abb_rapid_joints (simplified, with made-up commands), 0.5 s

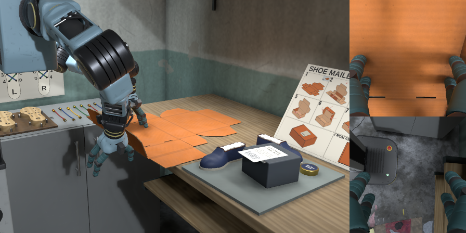R joints 1 80 -61 132 47 -31 50, 228 -182 878, 11 47 -87, 99 6 15, 106, tips 19 -61 131, 19 61 131, -19 61 131, -19 -61 131. L joints 40 22 -68 93 44 -90 63, 411 59 884, 0 0 -100, -100 -3 0, 112, tips 18 66 131, 19 -67 131, -19 -67 131, -19 67 131. Torso joints 830. Base. Camera -213 -1202 1376, 53 79 -31, 84 -55 1
T_ROB_R: MoveAbsJ [0.5,80.4,-60.7,132.4,47.1,-31.0,50.3], v10, fine, tool0;
T_ROB_R: g_MoveTo 105.7;
T_ROB_R: Set_thumb [18.5,-61.2,131.5];
T_ROB_R: Set_index [18.6,60.7,131.4];
T_ROB_R: Set_middle [-18.6,60.7,131.4];
T_ROB_R: Set_ring [-18.6,-60.7,131.1];
T_ROB_L: MoveAbsJ [39.5,22.3,-67.7,93.0,44.4,-90.5,62.8], v10, fine, tool0;
T_ROB_L: g_MoveTo 111.7;
T_ROB_L: Set_thumb [18.2,66.3,130.9];
T_ROB_L: Set_index [18.6,-66.7,130.9];
T_ROB_L: Set_middle [-18.6,-66.7,130.9];
T_ROB_L: Set_ring [-18.6,66.7,130.9];
Set_torso [830.3];
Set_base [0.0,0.0,0.0];

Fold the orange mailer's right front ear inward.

T_ROB_R: MoveAbsJ [-1.5,83.5,-61.2,131.5,46.5,-23.2,50.2], v30, fine, tool0;
T_ROB_R: g_MoveTo 106.0;
T_ROB_R: Set_thumb [18.5,-61.3,131.4];
T_ROB_R: Set_index [18.6,61.0,131.3];
T_ROB_R: Set_middle [-18.6,61.0,131.3];
T_ROB_R: Set_ring [-18.6,-60.7,131.3];
T_ROB_L: MoveAbsJ [39.2,22.1,-68.0,92.0,44.1,-89.7,62.4], v10, fine, tool0;
T_ROB_L: Set_thumb [19.2,66.2,131.8];
T_ROB_L: Set_index [18.6,-64.7,132.0];
T_ROB_L: Set_middle [-18.6,-65.9,131.3];
T_ROB_L: Set_ring [-18.6,64.7,131.5];
Set_base [-0.1,-0.1,0.0];
